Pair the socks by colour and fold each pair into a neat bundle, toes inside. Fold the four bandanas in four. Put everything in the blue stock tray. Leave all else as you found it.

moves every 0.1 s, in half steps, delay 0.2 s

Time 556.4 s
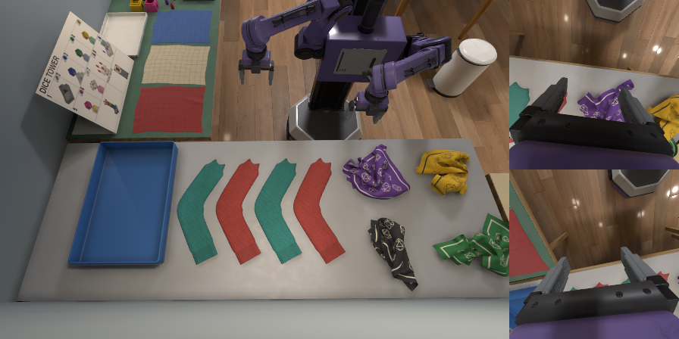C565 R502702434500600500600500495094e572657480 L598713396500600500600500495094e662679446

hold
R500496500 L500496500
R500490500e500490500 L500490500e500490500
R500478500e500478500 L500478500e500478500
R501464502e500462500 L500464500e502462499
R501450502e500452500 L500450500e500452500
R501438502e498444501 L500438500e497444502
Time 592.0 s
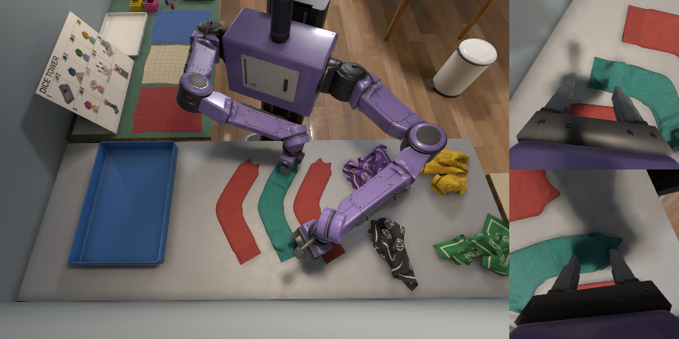C565 R532743363498600497550504586055e457657381 L539727282477597489454500589070e615662343

R500514500 L559490483506500488500
R500508500 L547494487505500489500
L529498492
hold
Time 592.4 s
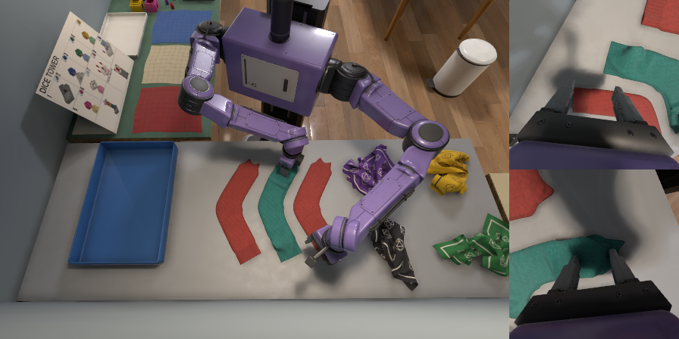C565 R532746363498600496550504586055e458658381 L550725279485599493455499589070e615661344

L503500498
hold
hold
R499506498498500501493
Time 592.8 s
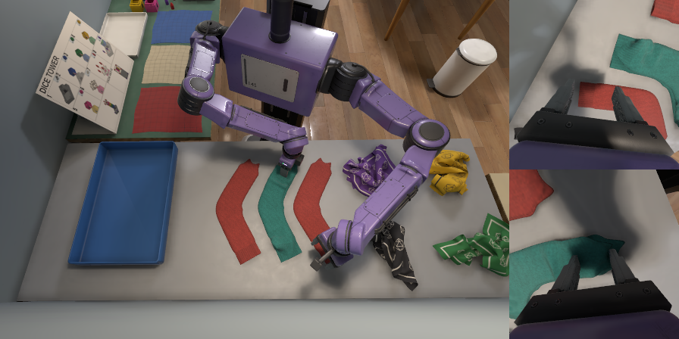C565 R532746363498600497550504586054e458658381 L553725278488599494455500589070e615660343

R497506495498500501490
R495504493500500500490
R493504490500500500490
R493504490
R493504490498500501492
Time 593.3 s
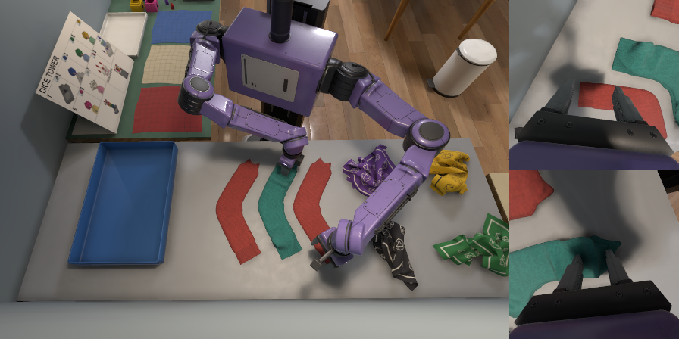C565 R532746362498600496550504586035e457658381 L553725278488599494455500589070e615660343

R493504490
R493504490500500500493
R493504490
R493504490500500500493
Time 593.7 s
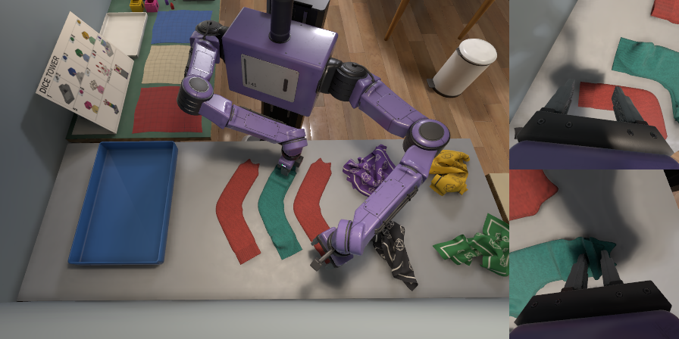C565 R531746361498600496550505586020e457658381 L553725278488599494455500589070e615660343

R493504490
R493504490500500500495
R493504490
R493504490
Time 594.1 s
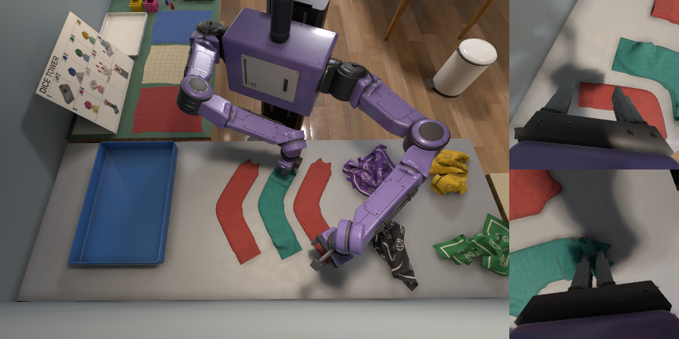C565 R530746359498600496550504586008e457658381 L553725278488599494455500589070e615660343

R492504488
R493504490
R494504492
hold
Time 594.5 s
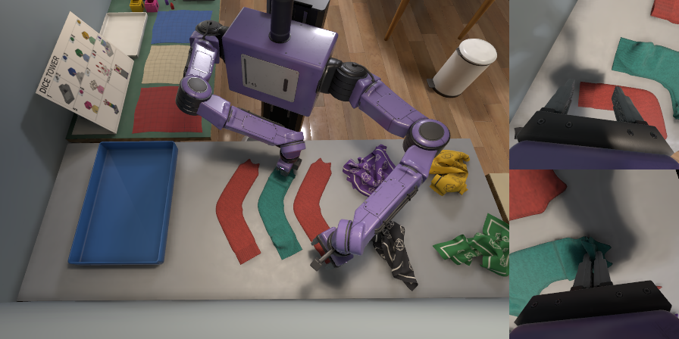C565 R529746358498600496550504586008e456659381 L553725278488599494455500589070e615660343

hold
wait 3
R496500498501498502500
R495494496501496502500
R495484493500494500500e491498501
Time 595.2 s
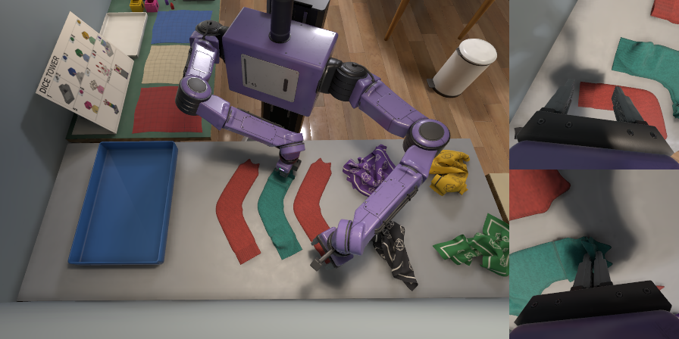C565 R529746357498600496550504586008e456659381 L553725278488599494455500589070e615660343

R496470491500492500500e490492502
R495458489500490500500e488486504
R495454489498488501500e491482504
R495458489498490501500e491484504
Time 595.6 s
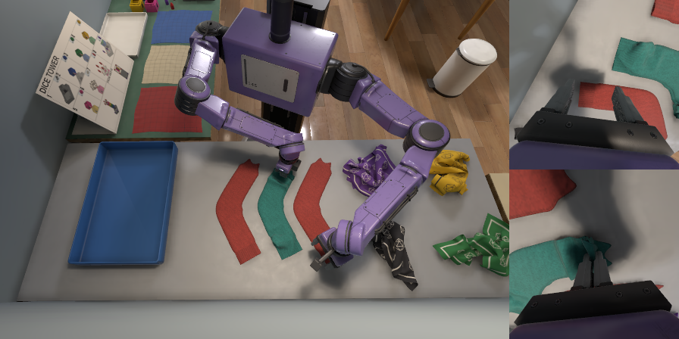C565 R528744356498600497547504588008e455658382 L553725278488599494455500589070e615661343

R497472492
R498484497500496500500
R499494498
hold
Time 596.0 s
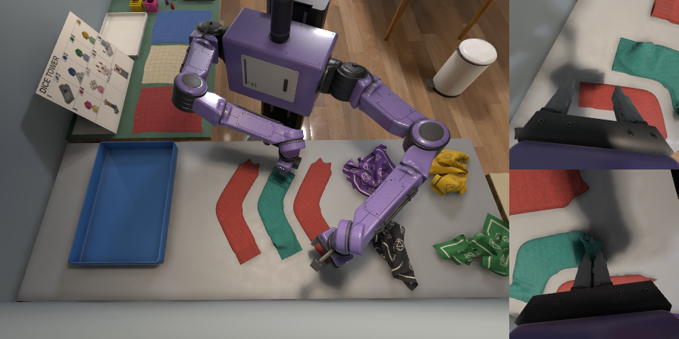C565 R528737355498600496543505590008e453655382 L553725278488599494455500589070e615661343

hold
R495494493503498501500
R491488487503496501500
R486478476504492499500
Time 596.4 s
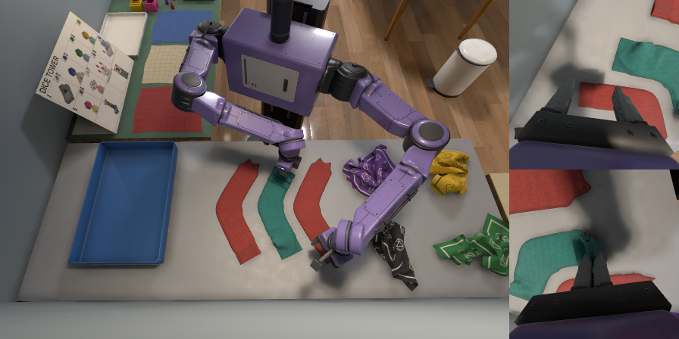C565 R528737354498600496542504591008e453655382 L553725278488599494455500589070e615661343

R482474466503488498500
R479472459505484497500
R480476453505482497500
R480484450503482498500e493518497
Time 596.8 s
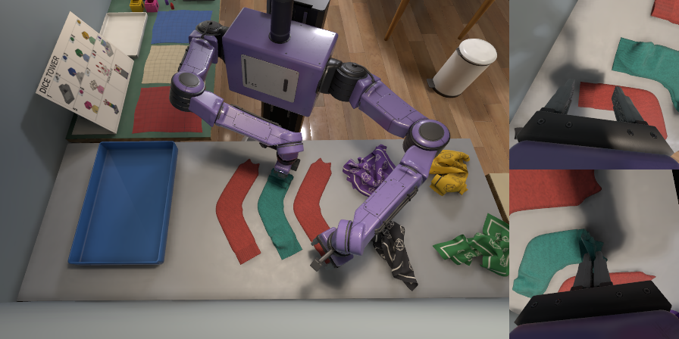C565 R525733350499600498537502593008e451655382 L553725278488599494455500589070e615661343

R484492448502482499500e499524496
R485500447500480500500e504528495
R488508445500478500500
R488518445500476500500
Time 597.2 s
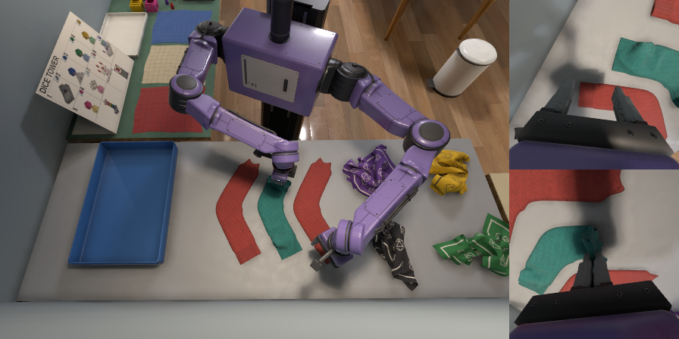C565 R522731341500600500527500596008e451659382 L553725278488599494455500589070e615660343

R490524444500476500500
R491528445498478501500
R495532450498482501500
R496536459498486501500
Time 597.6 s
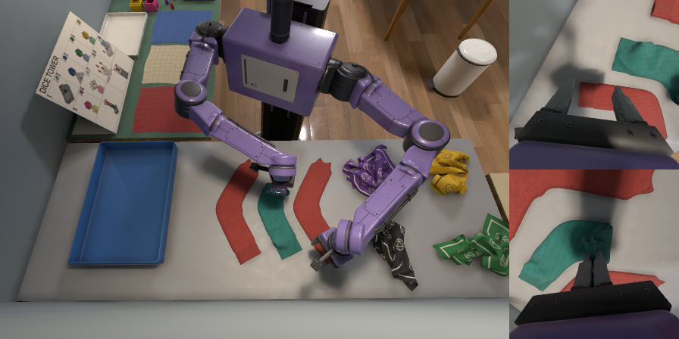C565 R520734332500600501514499599008e454664381 L553725278488599494455500589070e615661343

R498538465499490498500
R499536474499492498500e516534499 Le500500500
R499530481e512530499
R499520488
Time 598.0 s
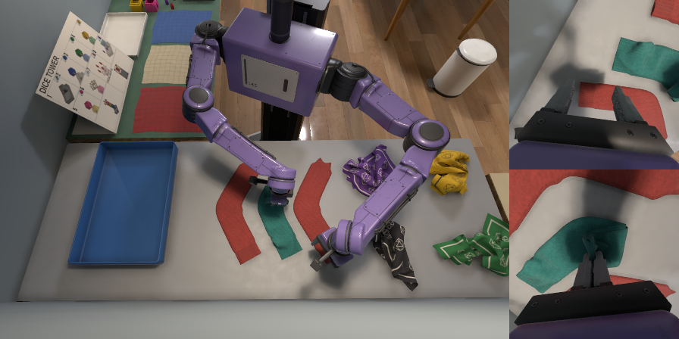C565 R520740326500600501507499600008e458669380 L553725278488599494455500589070e615661343

hold
hold
hold
hold
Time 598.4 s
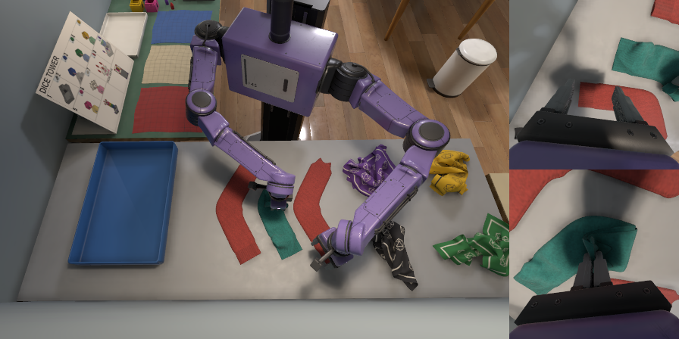C565 R520743324500600500505500600008e459672380 L553725278488599494455500589070e615660343

R501500497500500500505
R498500494500500500512
R499500491
R499500491500500500510
R500500490
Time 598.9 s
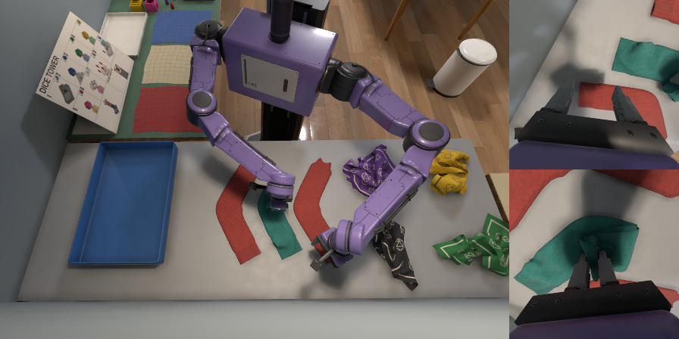C565 R520743324500600500506500600020e460672380 L553725278488599494455500589070e615660343

R500500490
hold
hold
hold
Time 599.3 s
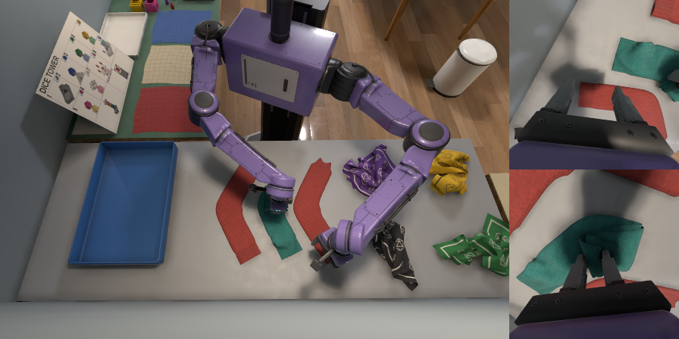C565 R520743322500600500505500600030e461672380 L553725278488599494455500589070e615660343

hold
R499500488
R498500477
R498500462
R499500457
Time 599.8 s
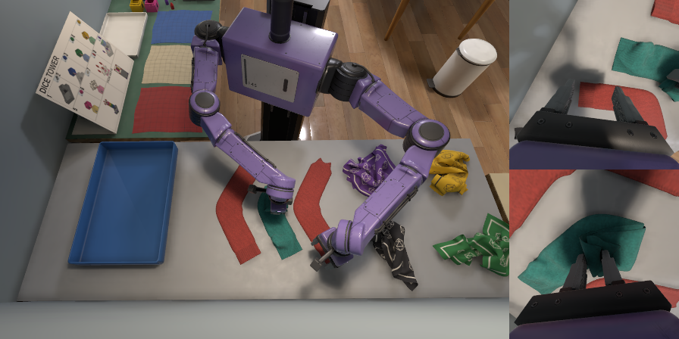C565 R520743321500600500505500600030e463673380 L553725278488599494455500589070e615660343

R499500467
R499500481
hold
hold
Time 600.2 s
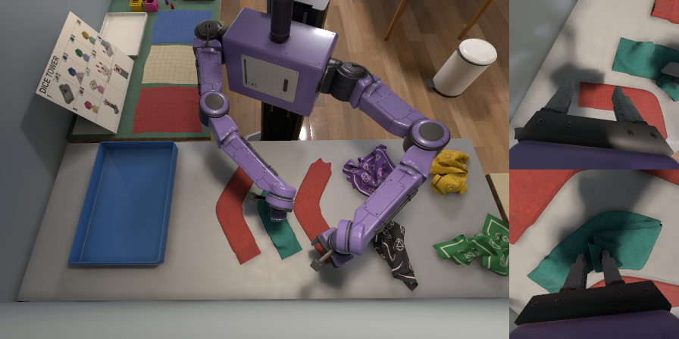C565 R519743315500600501505499600030e469674381 L553725278488599494455500589070e615660343

hold
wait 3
R498488501498500501503e493502500 L498500501500500500497
R497476502498500501507e486494497 L496502501e498504497
R495462506 L491504501502500499495e495506496
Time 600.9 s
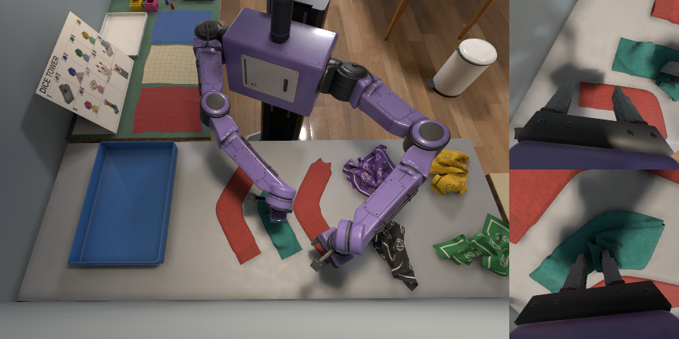C565 R519743315500600500505500600030e469674381 L553725278488599494455500589069e615660343

R491454508500504500506 L488506501501500497491
R485450510500508500500 L484508501
R477452513500510500505 L478510503502500496496
R469458514500516500500 L470514506504500495500
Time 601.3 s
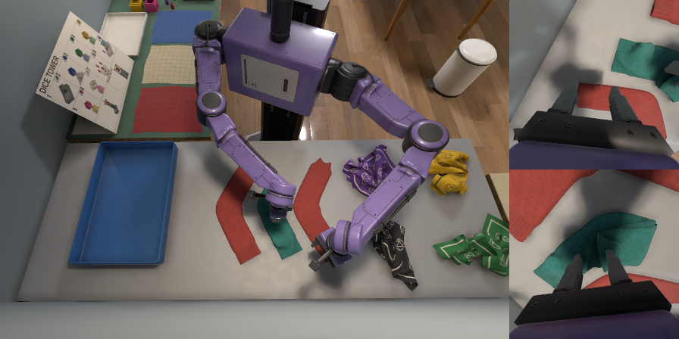C565 R518737315500600499506501600043e465671380 L552726278488599494455500589058e614661343

R460464516500522500505 L464518508505500494497
R449470518502530499500 L458524512505500494500
R440472519502536499506e432472508 L454526515508500494497
R436474523502542499500e429470513 L451528517508500494500
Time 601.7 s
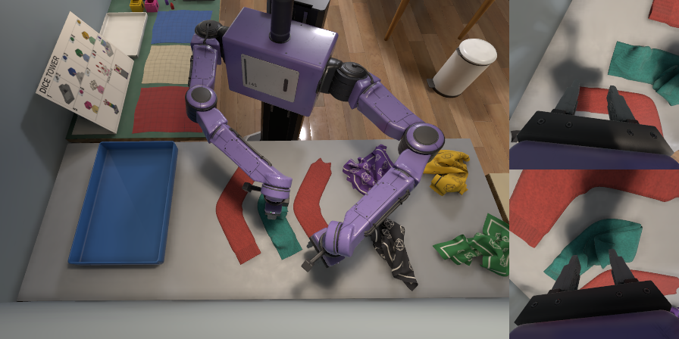C565 R513730318500600499516501599053e456665381 L547728279491600496455499589051e609661340

R433476522500546500505e430474515 L451530517508500494500
R430478522500550500500 L451530517508500494500
R432480521502550499505 L455530516507500495497
R433482520502550499500 L461528515507500495500
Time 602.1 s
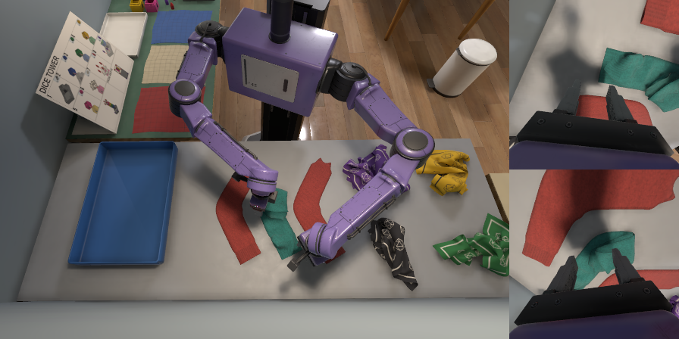C565 R503726321500600499538501592064e444661383 L539733281495600501454497589048e602662336

R439482518503548501504 L469528512
R445482516501546502500 L477524509
R451484517501544502504e462476522 L485522506
R455486516500542500500 L489520505
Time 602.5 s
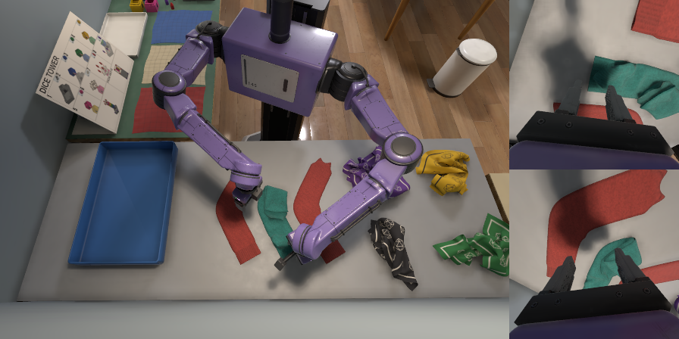C565 R492723324500600499562501578073e436655387 L533737284497600505454495589045e596664334

R457486515502540499504 L491520504
R460488513502540499500 L490518502
R462488512502540499504 L490518502
R462488512500540500500 L492518503
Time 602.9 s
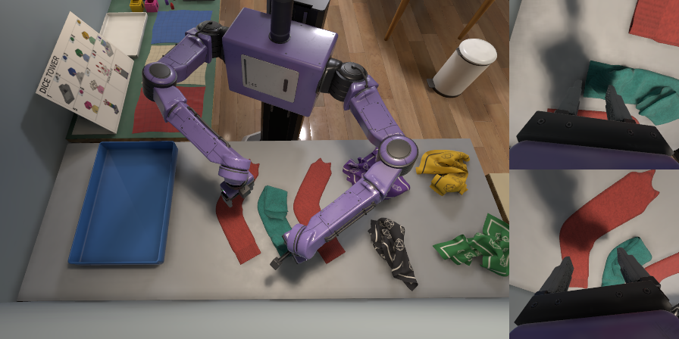C565 R485721327500600499579500561081e430652390 L531741284497600505454495589045e595665333

R465488512500540500504e476482519 L494518502
R465488512500540500500e476484519 L495516503
R468492513500540500503e480486516 L496516501
R471492511500538500500e484484516 L497514502
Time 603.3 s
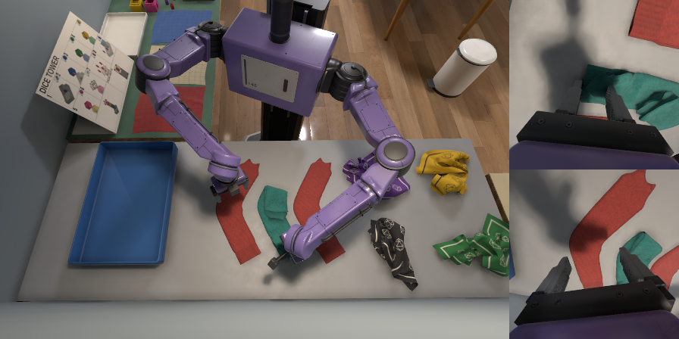C565 R479719329500600499591500541089e426648393 L530744285497600505454495589045e594666333

R474494508500536500500e487486514 L498512501
R480496506500530500500 L498510501
R485496506500524500500 L500508500
R491498504
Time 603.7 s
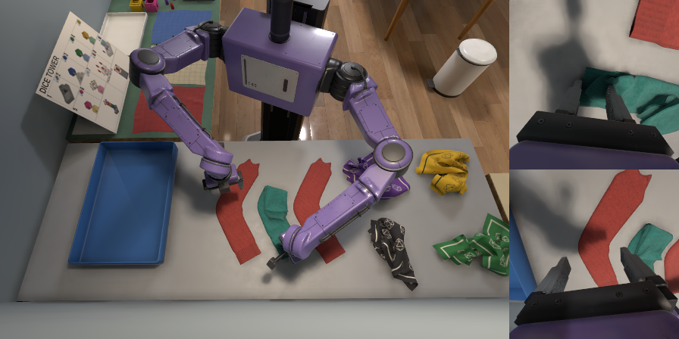C565 R474718330500600499598500521092e424646396 L529746285497600505454495589045e593667333

hold
hold
hold
hold
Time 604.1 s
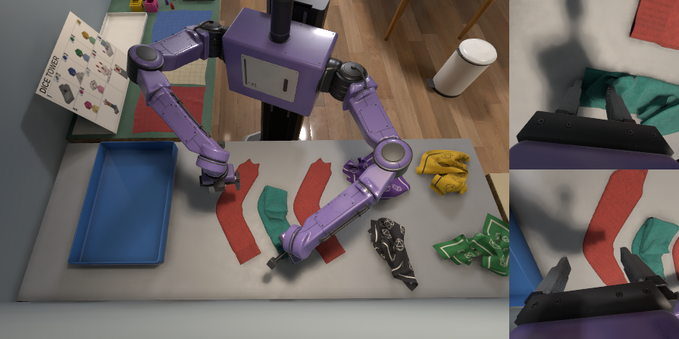C565 R473717331500600499599500513092e423645397 L529746285497600505454495589045e593667333

hold
L498506504501500497494
L496506505501500497487
L496506508
L497506507500500500493
L496506508
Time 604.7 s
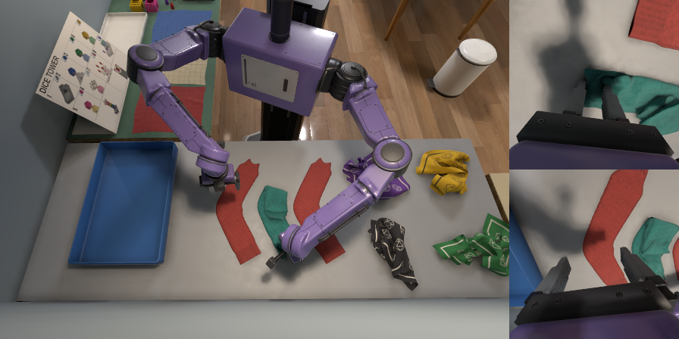C565 R473717331500600499599500513092e423645397 L529746286498600505454495589032e593667333

L496506508500500500494
L497506509
L497506509500500500493
L497506509
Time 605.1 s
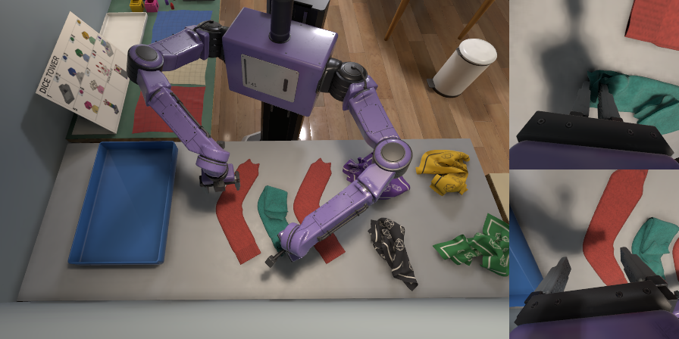C565 R473717331500600499599500513092e423645397 L528746287498600505454495589019e593667333

L497506509500500500496
L497506509
L497508509
L497508509
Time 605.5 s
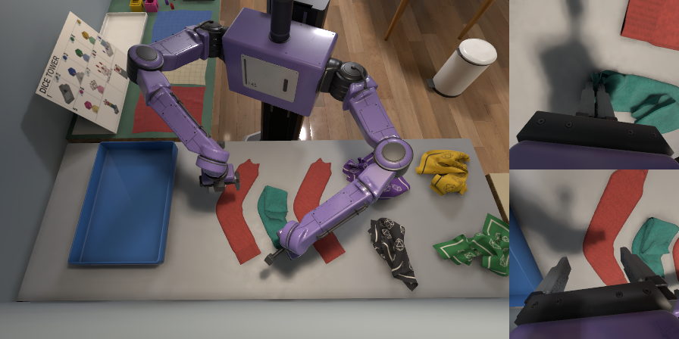C565 R473717331500600499599500513092e423645397 L527746288497600505454495589008e594667333

L497506509
hold
hold
hold
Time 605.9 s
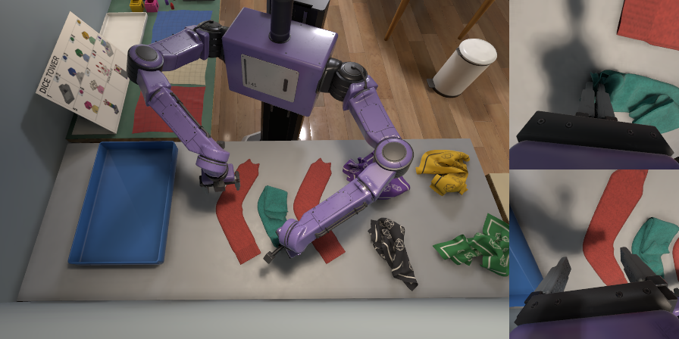C565 R473717331500600499599500513092e423645397 L527746289497600505454495589008e594667333

hold
L499504503
L499494506500504500500
L497484507500506500500
L497468509500510500500
L496454512500510500495
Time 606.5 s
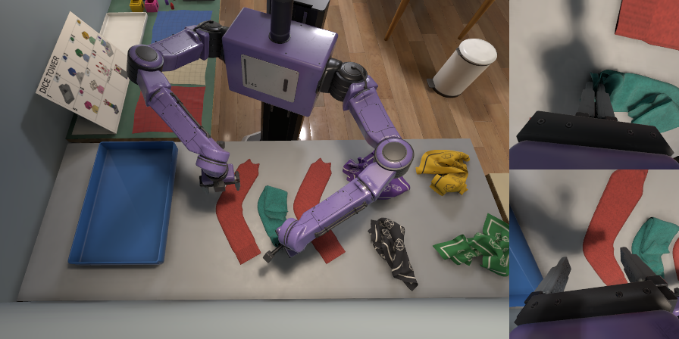C565 R473717331500600499599500513092e423645397 L526745290497600505456495589007e594666333

L495448513500512500500
L495452513500510500500
L496468508
hold
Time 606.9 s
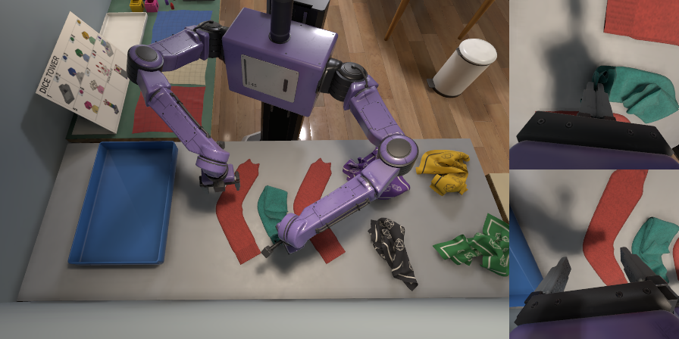C565 R473717331500600499599500513092e423645397 L526738292497600505461495592005e595663334

hold
L500498500
hold
hold
hold
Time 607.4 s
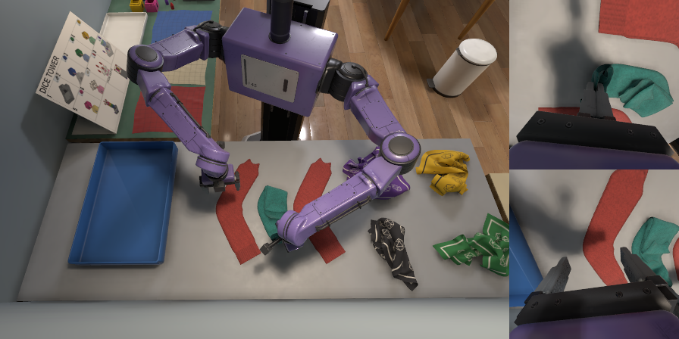C565 R473717331500600499599500513092e423645397 L526736292498600505462495592005e596662334

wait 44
L497492507499504498500
L492484513497506499500
L487474524496510498500
L484468530496512498500
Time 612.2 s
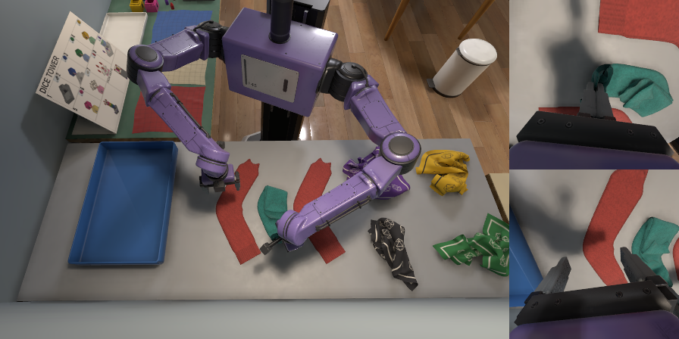C565 R473717331500600499599500513092e423645397 L525735293498600504463495593005e596661334

L482466537496516498500
L481466543496518498500
L482470544496518498500
L484476547497518499500
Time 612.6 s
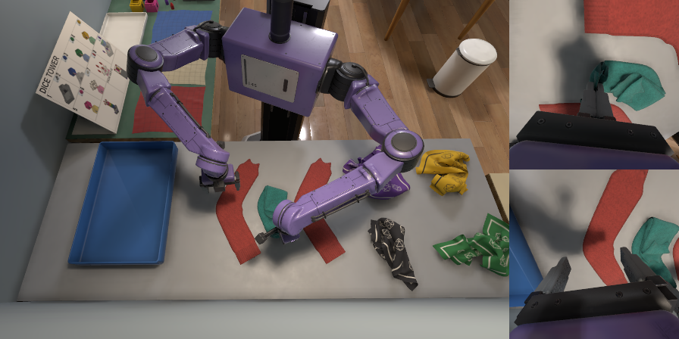C565 R473717331500600499599500513092e423645397 L522730298499600502471498596005e596658335

L487484548497518499500
L488492550500520500500
L489500551500522500500
L492506555500522500500
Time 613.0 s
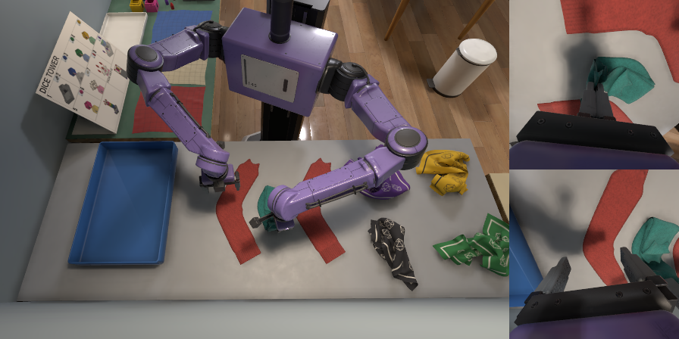C565 R473717331500600499599500513092e423645397 L520726306500600500481500598005e597656335

R500500500 L493514556500522500500
L494518558500522500500
L494522555502520499500
L498524553502516499500
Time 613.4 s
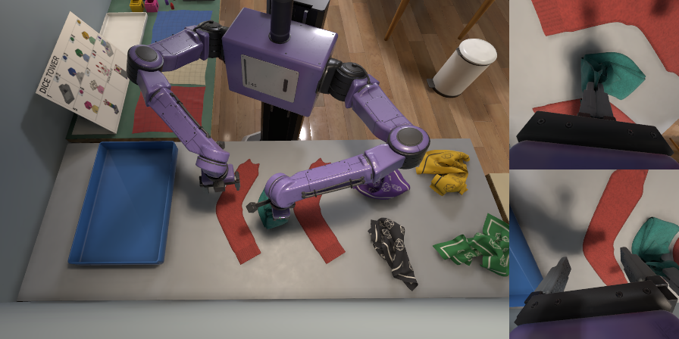C565 R473717331500600499599500513092e423645397 L519728315500600500493500600005e598656336

L501530548502514499500
L502534545500512500500
L502538538501510502500
L501538533
